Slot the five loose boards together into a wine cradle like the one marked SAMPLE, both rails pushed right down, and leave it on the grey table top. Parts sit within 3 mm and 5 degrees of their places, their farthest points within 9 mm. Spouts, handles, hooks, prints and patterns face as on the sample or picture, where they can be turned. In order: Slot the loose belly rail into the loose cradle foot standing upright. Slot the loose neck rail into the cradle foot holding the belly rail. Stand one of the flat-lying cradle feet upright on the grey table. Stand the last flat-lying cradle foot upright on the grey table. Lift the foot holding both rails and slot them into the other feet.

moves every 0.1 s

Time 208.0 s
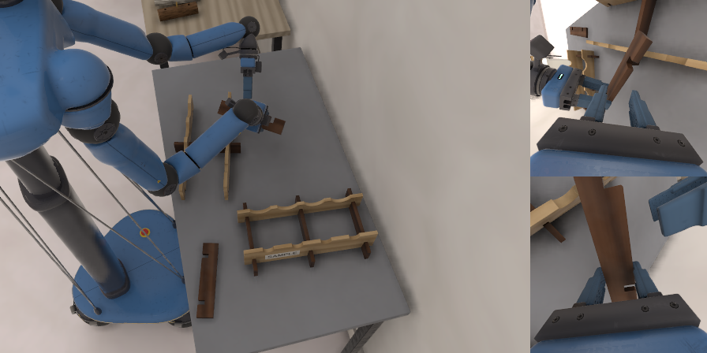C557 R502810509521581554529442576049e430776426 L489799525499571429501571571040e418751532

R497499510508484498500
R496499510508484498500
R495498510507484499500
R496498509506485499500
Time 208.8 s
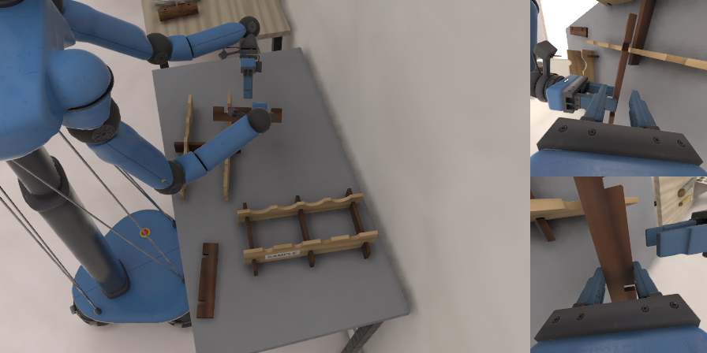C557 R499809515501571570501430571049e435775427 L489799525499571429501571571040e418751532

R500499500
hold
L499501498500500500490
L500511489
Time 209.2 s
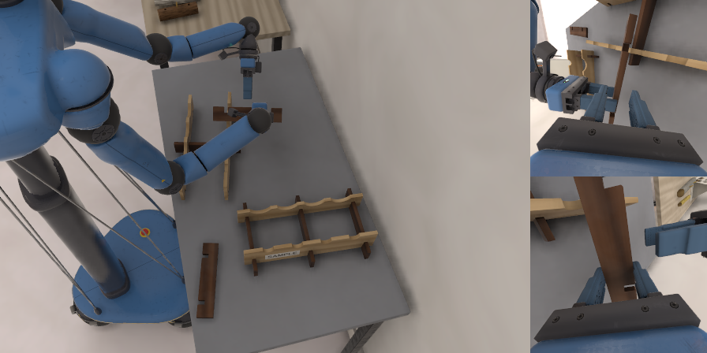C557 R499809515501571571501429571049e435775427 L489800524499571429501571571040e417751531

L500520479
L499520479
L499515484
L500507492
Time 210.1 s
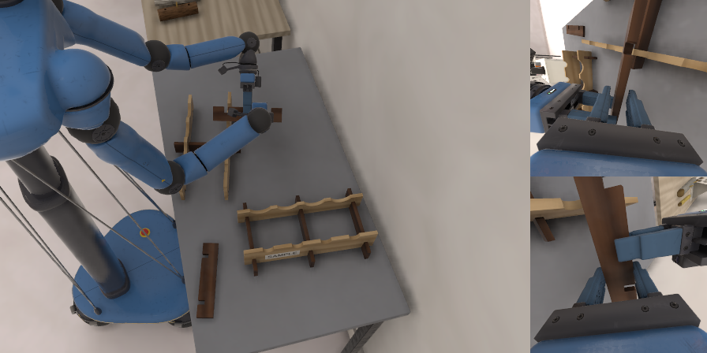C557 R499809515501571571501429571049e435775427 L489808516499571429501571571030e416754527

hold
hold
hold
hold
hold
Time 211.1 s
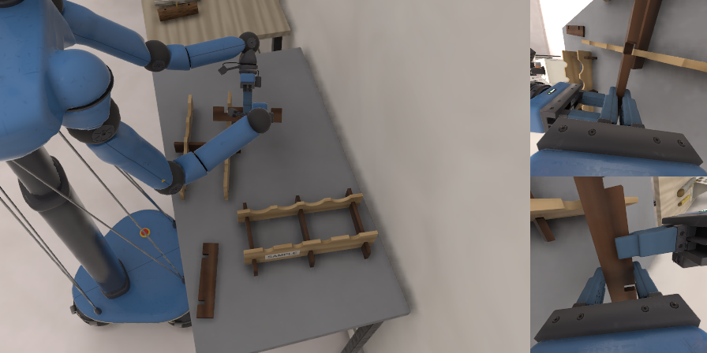C557 R499809515501571571501429571049e435775427 L489808516499571429501571571011e416754527

R500499500
hold
hold
R500498497
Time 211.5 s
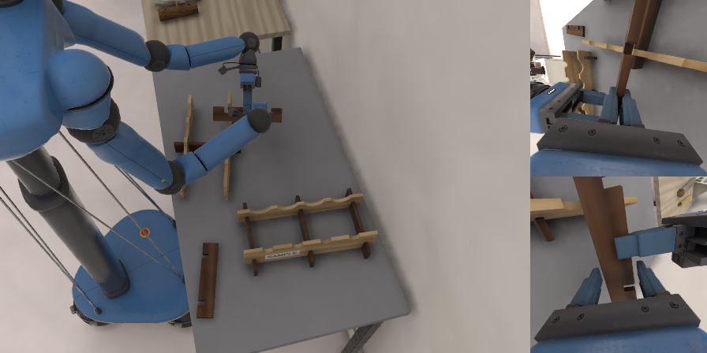C557 R499809515501571571501429571062e435775427 L489808516499571430501570571011e416754527

R499487485
R499478472498502500512 L500499502501500500500
R501484462495507501500 L498498515506497500500
R502496458491511501500 L495498529512494500500
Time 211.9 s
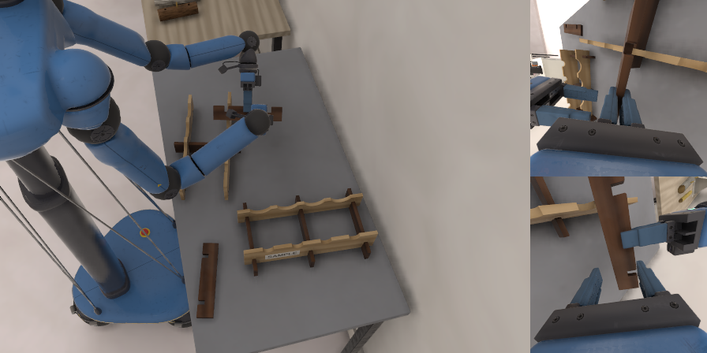C557 R500803507503572569503431572062e431776422 L489808517499572431500569572011e415755527

R502506461489513501500 L493498537516493500500
R502510465489514502500 L493497541517492501500
R502513467489515503500 L493497542517492502500
R503513468489515503500 L493497542517492503500
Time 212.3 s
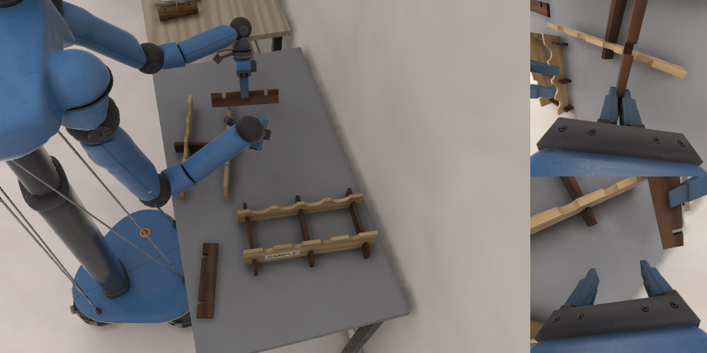C557 R500806488515583553523445580074e425778418 L486806536506588453489547587011e410758529

R502513467490514503500 L493497541517492503500
R502513467490514504500 L492497540517492503500
R501513467490514505500 L491497541517492504500
R500512467490514505500 L492499541517492505500
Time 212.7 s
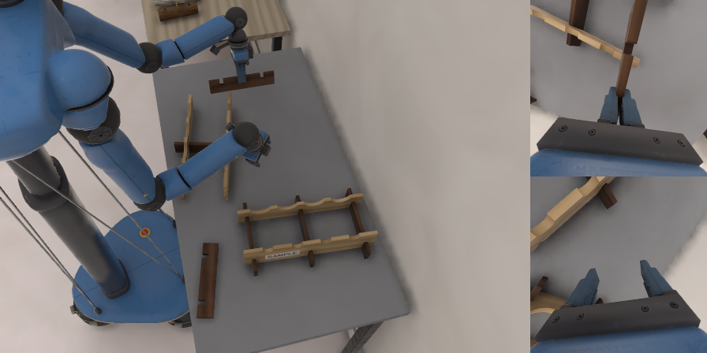C557 R501812474519591536544459580074e422779415 L482805555506597478476523594011e409759530

R500512467490514505500 L492507540517492505500
R500512468491514506500 L492519537515493505500
R500512468491514507500 L495536523509495503500
R500512467491514507500 L499548509504498501500
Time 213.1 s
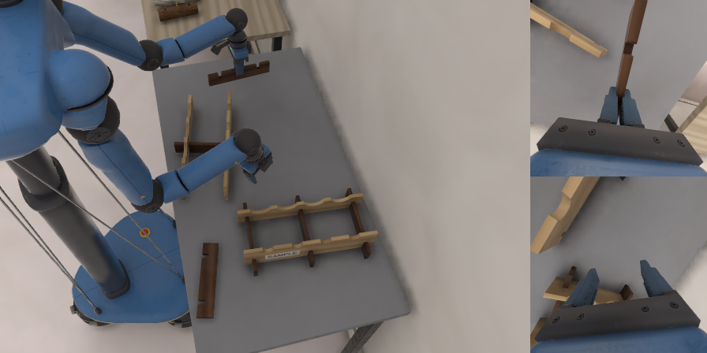C557 R501817461517596521561473574074e422779414 L479811569501600498466502594011e409758532

R500512467492514508500 L499548502
R499512468492514508500 L500539499
R499511470493513508500 L500525499
R498510472494512507500 L500513499
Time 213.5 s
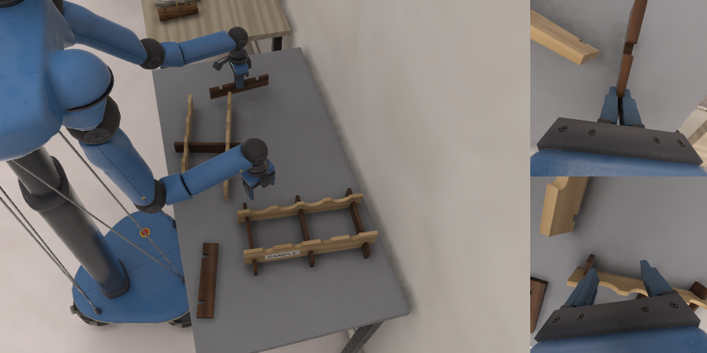C557 R501823445506600505580492560074e423778414 L479831570500600500465500594011e411757532

R499507478496510506500 L500506499500500500500
R499505485497507504500 L500502499
R499502492498504502500
hold
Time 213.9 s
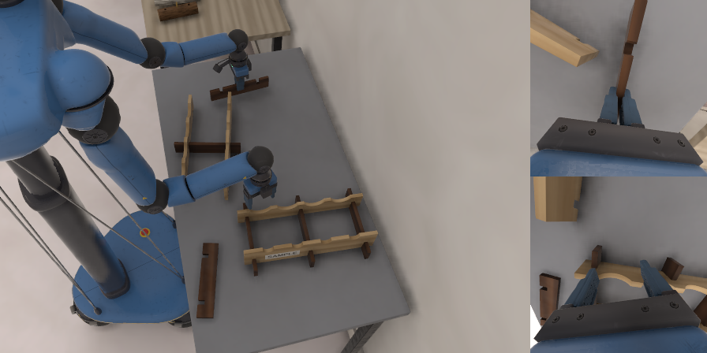C557 R500826438500600500586500550074e425778414 L479833570500600500465500594011e411756532

hold
R500500500
L499501500
L499506500
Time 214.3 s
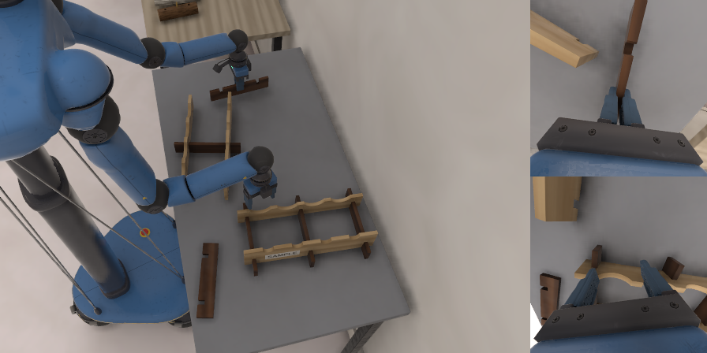C557 R500826438500600500586500550074e425778414 L479833570500600500465500594011e411756532

L499510500
L500510500
L500508500
L500505500
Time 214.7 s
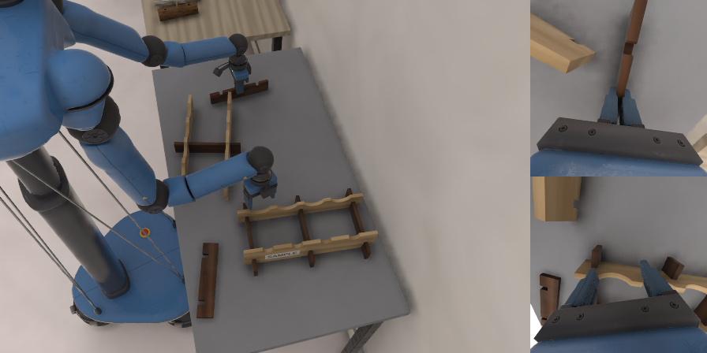C557 R501826438500600500586500550074e425778414 L479837570500600500465500594011e412755533

L500503500
hold
hold
L500500500500500500517
hold
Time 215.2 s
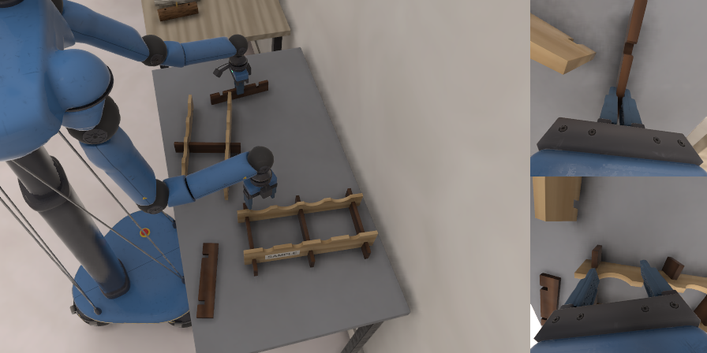C557 R500826438500600500586500550074e425778414 L479838570500600500465500594011e413754533

hold
hold
hold
hold
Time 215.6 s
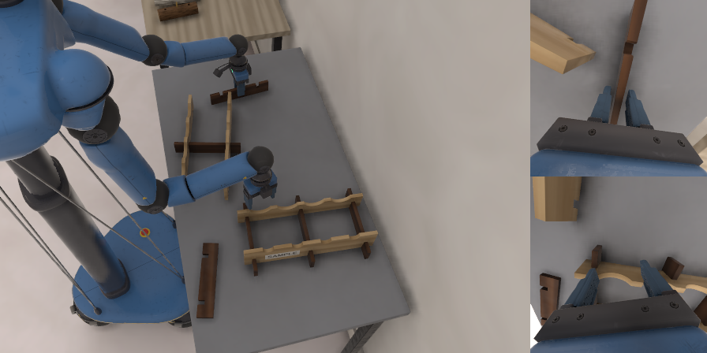C557 R500826438500600500586500550074e425778414 L479838570500600500465500594028e413754533

R500497500 L499496499500500500512
R499485500 L499480499
R499473500 L499464497499498499500
R500472500 L496457491496494496500
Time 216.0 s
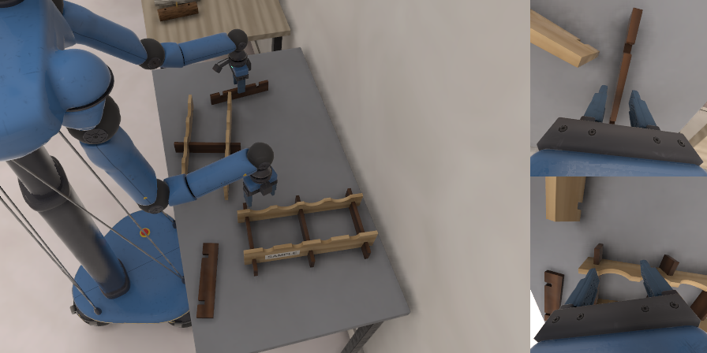C557 R500819438500600500586500550074e426778414 L479830570501600499464501593040e410758532

R500478500 L492459484493490493500
R499488499 L491468483492489493500
R499496499 L493478485493491493500
L495486489495493495500
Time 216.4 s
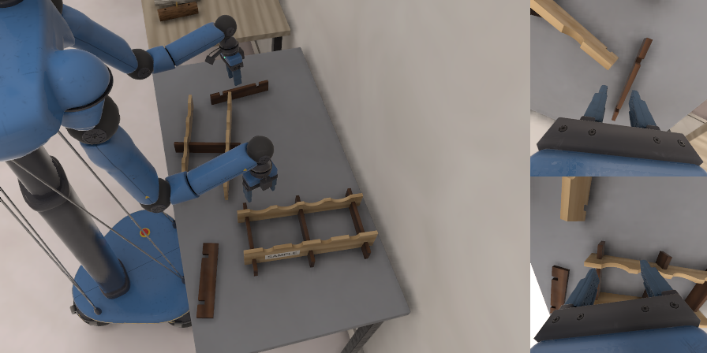C557 R500813438500600500586500550074e427778414 L476817564511599491453513587040e400765528

L497491493497495497500
L499495497
hold
hold
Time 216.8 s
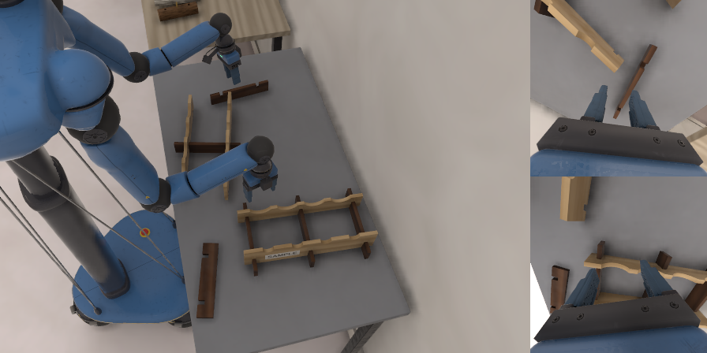C557 R500813438500600500586500550074e427778414 L475813561515598488448518584040e398766527

hold
hold
B499500496
B497500487
R500500500 B494500473
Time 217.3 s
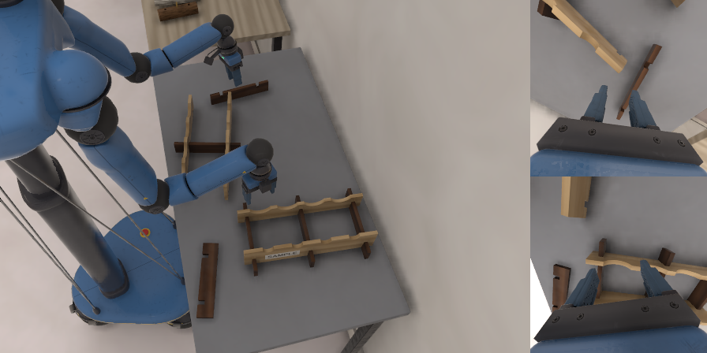C557 R499814434500600500588500548074e426778413 L477813558515598488451518585040e399766526

B491501459
B488501447
B486501438
B485502432
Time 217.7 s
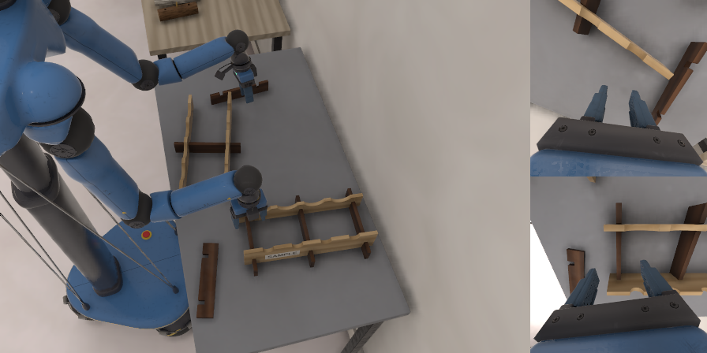C557 R492814413500600500594500535074e416778402 L488813539513598486464518591040e406766518

B484502429
B484502429
B485502432
B486502438
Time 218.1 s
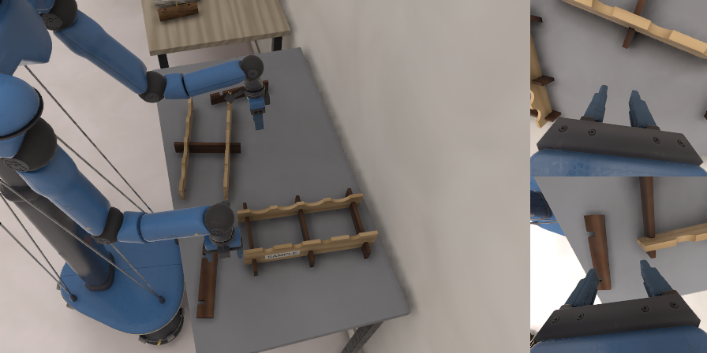C557 R473814381500600500599500511074e399778390 L499813504509598483487518597040e415766506

B488501446
B491501457
B494501469
B497500484
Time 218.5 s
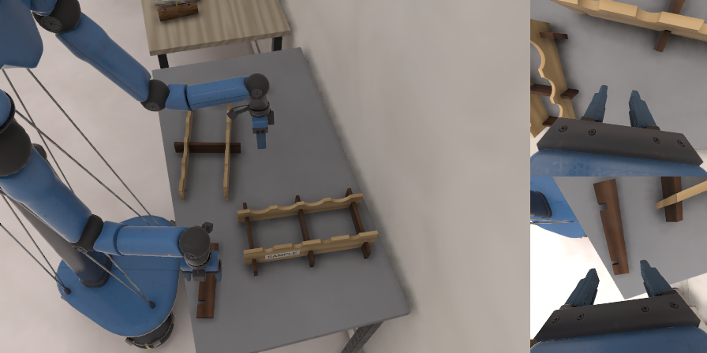C557 R461813367501600500600499499074e387778385 L502813486507598482498518598040e418766497

hold
hold
hold
hold
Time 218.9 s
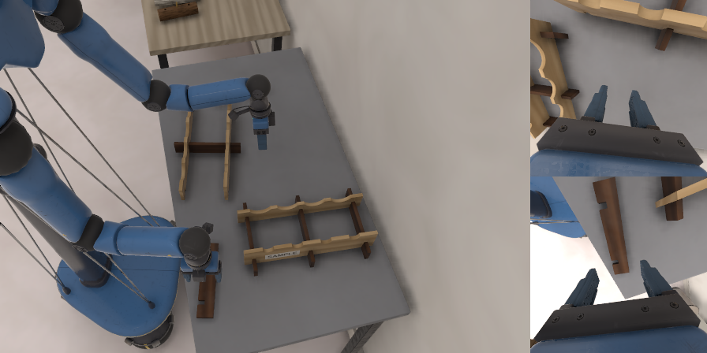C557 R461814368500600500600500499074e386778384 L502813487507598482498518598040e419766497

hold
R498520499 L493495495496495498500
R497540499 L486490491491490496500
R497543500 L483488489489488494500
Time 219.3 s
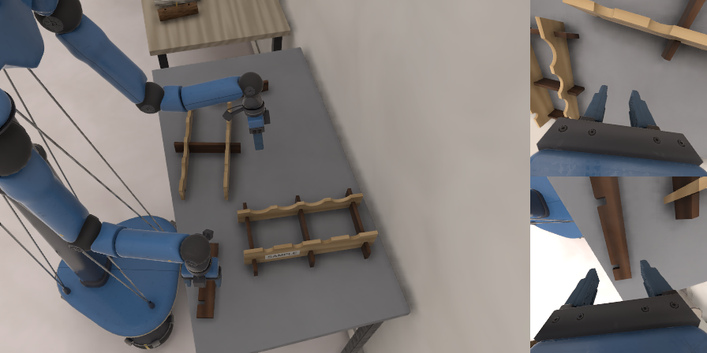C557 R461825367500600500600500499074e384778385 L498810484513596475490527596040e414769497

R498536500 L484488489489488494500
R499525500 L485489490490489494500
R500514500 L488491491492490494500
R501507500 L491494494494493496500
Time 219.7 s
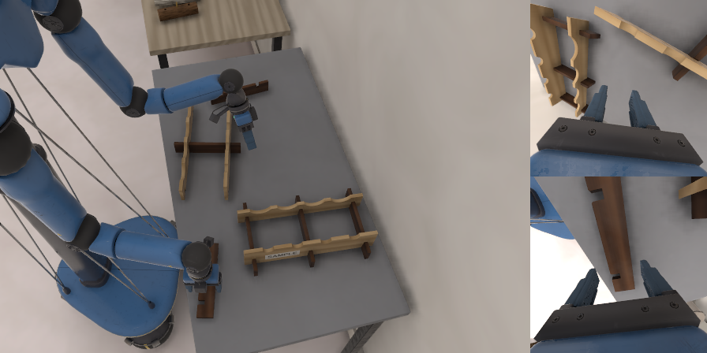C557 R460834367500600500600500499074e382778385 L492806480526591466478540589040e401775497

R500504500 L495496496496496498500
L498498498498498499500
R500500500
hold
hold
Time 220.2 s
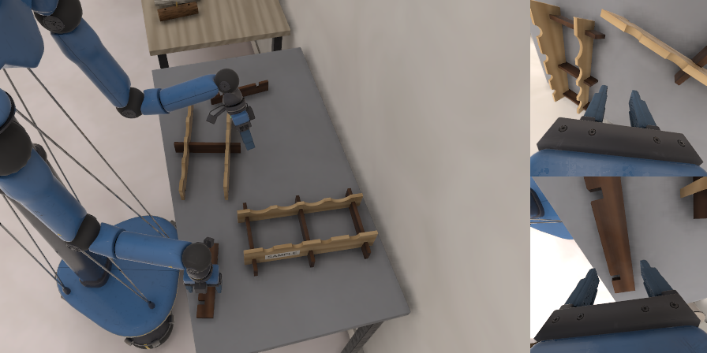C557 R460835367500600500600500499074e382779385 L491805479529589464476543587040e397776497

hold
hold
L500500501
R501500500
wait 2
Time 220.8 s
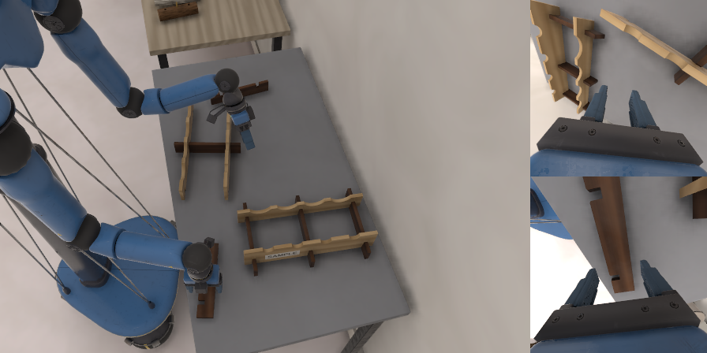C557 R461835367500600500600500499074e382778385 L491805479529589464476543587040e398776497

hold
R500510501
R501521501
R502522501
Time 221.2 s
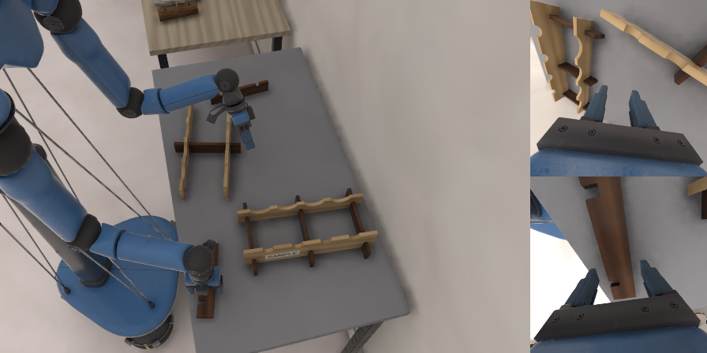C557 R461841368500600500600500499074e383778385 L491805479529589464476543587040e398776497

R501517500500500500463
R500510500
R500504500
R499501500
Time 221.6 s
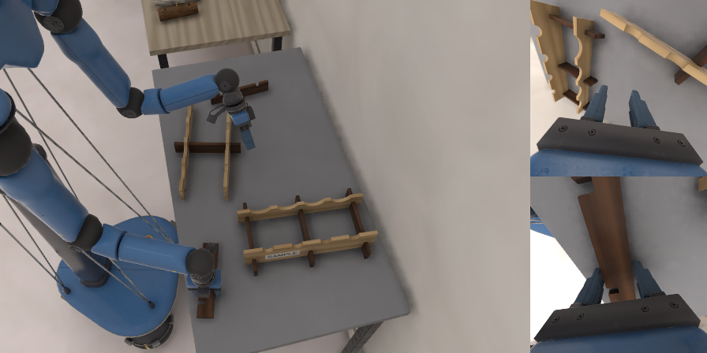C557 R461845368500600500600500499050e384778385 L491805479529589464476543587040e398776497

hold
hold
R500500500
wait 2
R500480502 L495497494496494497500
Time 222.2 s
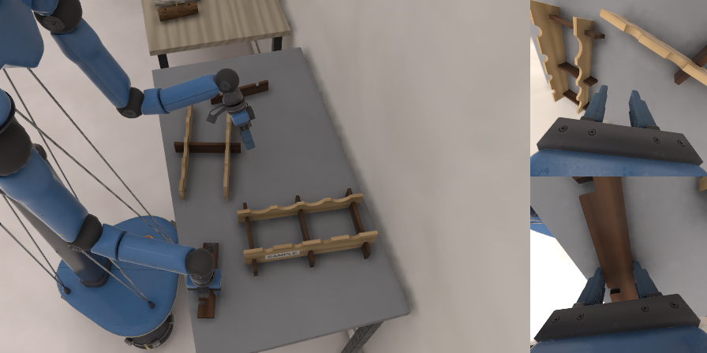C557 R461844368500600500600500499049e383778385 L491805479530588463475544586040e398776497

R501460506501501502500 L490493489493489493500
R504455519502505505500 L487490488491488491500
R507461534504508508500 L487490487491487490500
R510469544505510510500 L488492488492487490500
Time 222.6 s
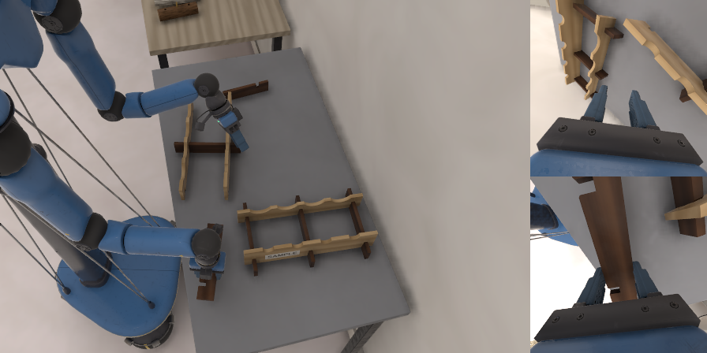C557 R463827378492600504599508491049e388778386 L485802473549578460466559574040e383779496

R512474549506511509500 L489492489492488490500
R514477552508512505500 L492493491494490492500
R514479553510513501500 L494495493496493494500
R513482553512513502500
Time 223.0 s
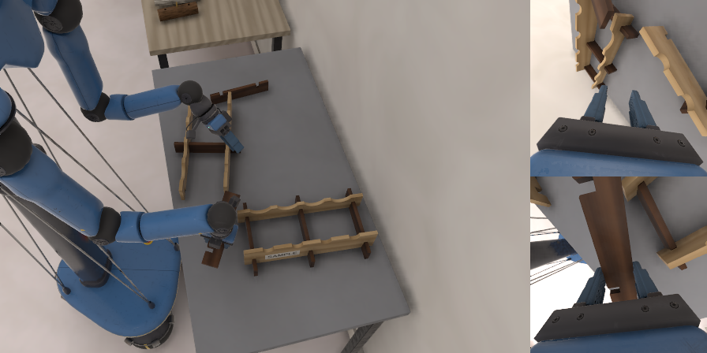C557 R469817401488598518595517474049e397775388 L482799470562569462464568564040e369780496

R513485552512513505500 L498499499499499499500
R512488550512512509500
R511491548511510512500
R510494544509507515500
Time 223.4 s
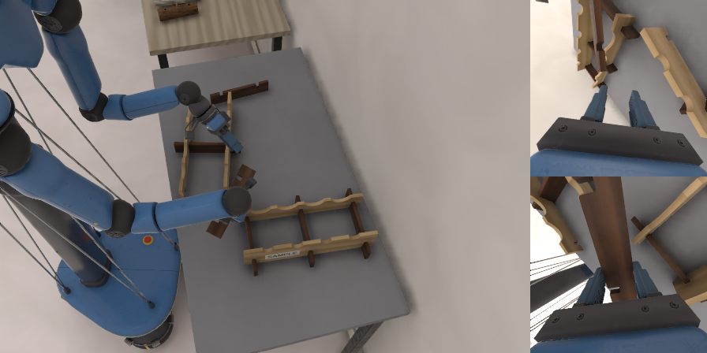C557 R474813422478591536586536464049e407771392 L482799470562568462464568564040e368779496

R509496542508506516500
R510497545508506515500
R511498549509508513500
R512498550511510510500
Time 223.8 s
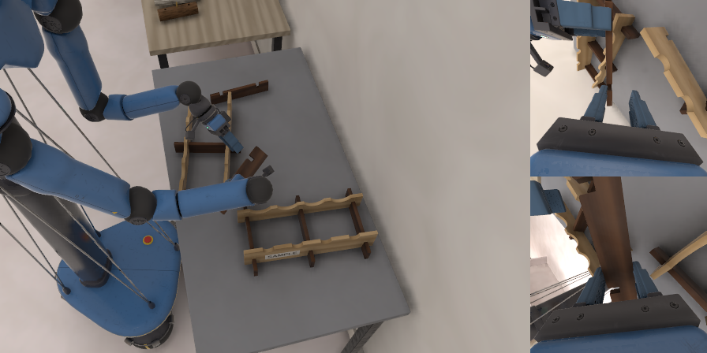C557 R479812442463578550572558462049e421763398 L482799470562568462464568564040e368779496

R513499549511510508500
R511499541509509506500
R508499529507507503500
R504499515504504501500
